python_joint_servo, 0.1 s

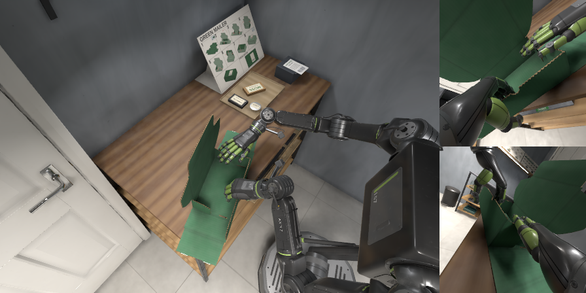R joints 29 36 -26 76 101 -60 -65, 526 -182 871, 12 44 -89, 44 78 44, 30, tips 55 104 75, 27 143 97, 4 153 102, -17 145 97, -41 123 82. L joints 27 0 -47 106 -11 -97 45, 462 -18 904, 8 2 -100, -100 -1 -8, 45, tips 15 -17 124, 21 -76 126, 4 -76 125, -12 -78 121, -28 -78 110. Torso joints 466. Base. Camera 381 369 1770, 23 -53 -82, -92 -39 0
right.servo_j([0.506, 0.636, -0.459, 1.321, 1.764, -1.044, -1.135])
right.gripper.move(0.030)
right.move_thumb(0.055, 0.104, 0.075)
right.move_index(0.027, 0.143, 0.097)
right.move_middle(0.004, 0.153, 0.102)
right.move_ring(-0.017, 0.145, 0.097)
right.move_little(-0.041, 0.123, 0.082)
left.servo_j([0.475, -0.001, -0.825, 1.843, -0.198, -1.685, 0.786])
left.gripper.move(0.045)
left.move_thumb(0.015, -0.017, 0.124)
left.move_index(0.021, -0.076, 0.126)
left.move_middle(0.004, -0.076, 0.125)
left.move_ring(-0.012, -0.078, 0.121)
left.move_little(-0.028, -0.078, 0.110)
torso.move(0.466)
base.move(0.000, 0.000, 0.000)

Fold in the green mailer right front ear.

right.servo_j([0.508, 0.626, -0.481, 1.292, 1.737, -1.046, -1.142])
right.gripper.move(0.033)
right.move_thumb(0.056, 0.100, 0.080)
right.move_index(0.027, 0.144, 0.096)
right.move_ring(-0.023, 0.138, 0.104)
right.move_little(-0.039, 0.126, 0.079)
left.servo_j([0.477, -0.002, -0.824, 1.839, -0.197, -1.684, 0.785])
left.move_middle(0.004, -0.077, 0.125)
left.move_ring(-0.012, -0.078, 0.122)
left.move_little(-0.028, -0.079, 0.109)
